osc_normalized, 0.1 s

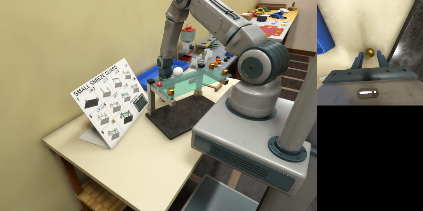R 538 -151 26, 1 0 -100, -100 1 -1, 42. Base. Camera -33 638 630, 51 -65 -56, -80 -61 -2

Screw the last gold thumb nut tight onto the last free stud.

[0.001, -0.001, -0.005, 0.000, 0.000, 0.000, 0.24, 0.000, 0.000, 0.000]
